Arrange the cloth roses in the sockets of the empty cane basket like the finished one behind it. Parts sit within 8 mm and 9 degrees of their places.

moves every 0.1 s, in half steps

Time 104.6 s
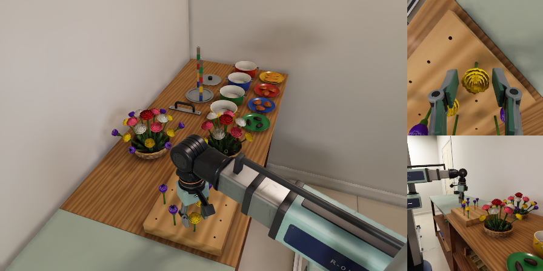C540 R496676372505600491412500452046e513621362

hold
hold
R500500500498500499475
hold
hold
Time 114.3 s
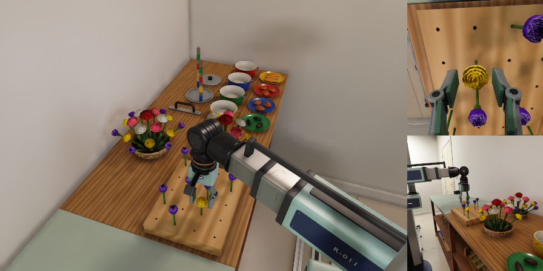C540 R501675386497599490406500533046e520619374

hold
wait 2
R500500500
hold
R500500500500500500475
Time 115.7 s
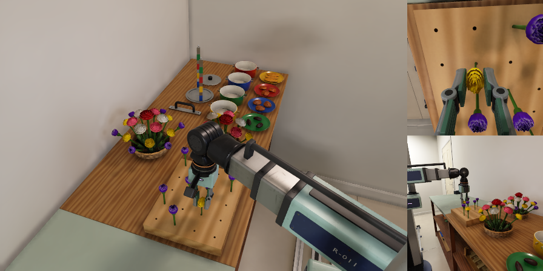C540 R501676386497599490406500533022e520621374

R499478497
R499454497
R502422501
R512404508
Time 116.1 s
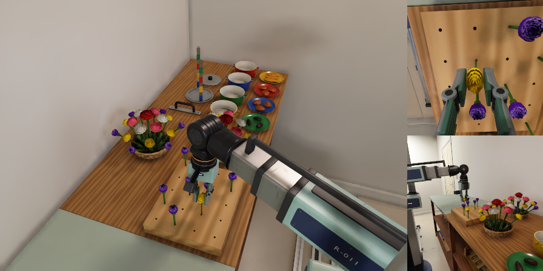C540 R501669386497599490406500533022e520616374

R534402526
R558412546
R573426574
R577438598
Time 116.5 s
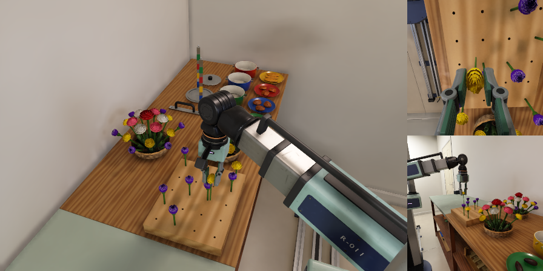C540 R509655393496599490406500533022e526605379

R570448617
R559454629497502501500
R554458636495510506500
R550462638490518511500
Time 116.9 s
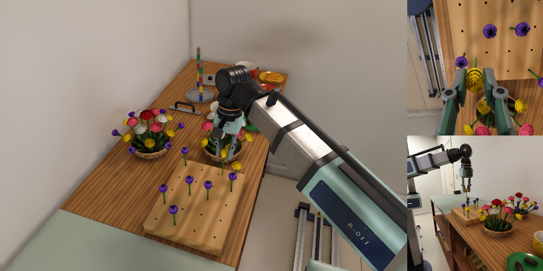C540 R518648413494599488407499535022e534598396

R551462636487526514500
R551462636484530514500
R554462636481530515500
R554462636481532515500
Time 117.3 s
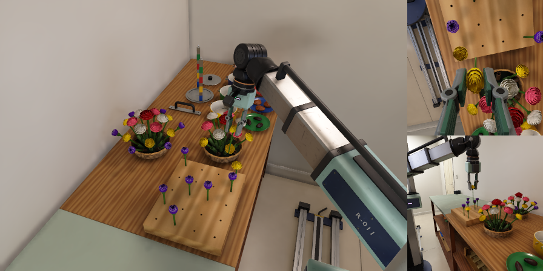C540 R525643431486597482412496548022e544593419

R556464636480532514500
R554466636480532514500
R552470639478530514500
R551476641478530514500
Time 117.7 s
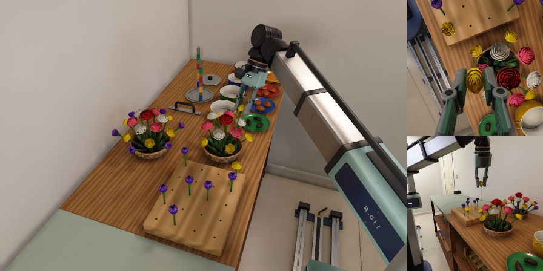C540 R534637455473593474423496564022e555590443

R548484642476530513500
R546496643474530512500
R542512641474530512500
R538530637472528511500
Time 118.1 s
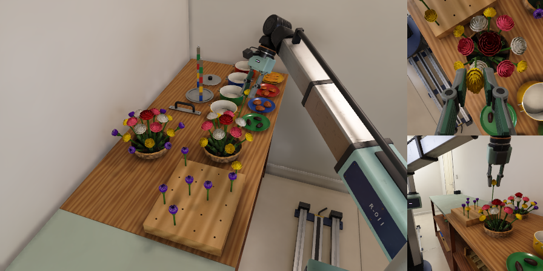C540 R541636477462587467434501576022e566591468

R534556617472528511500
R531584591472526511500
R523610558475524510500
R515624529479520507500
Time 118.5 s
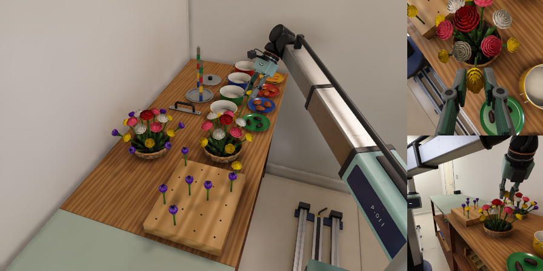C540 R545649491453579460445509583022e575604488

R503618508485514504500
R494598495
R493564492497504501500
R494534495
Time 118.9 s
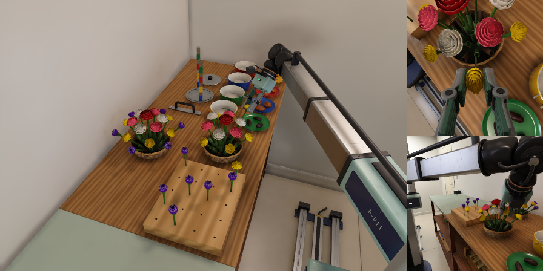C540 R545663491450576458449513585022e577620489

hold
R498504499500500500500
hold
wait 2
R495512496
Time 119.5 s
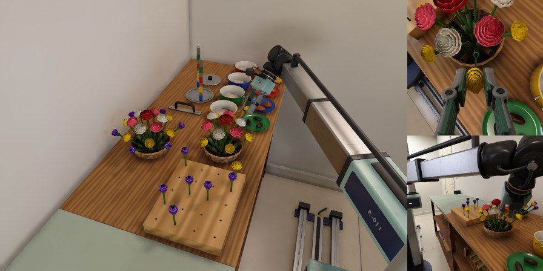C540 R545665490450576459449513585022e577622489

R489526490
R485534486
R483536485
R483534485
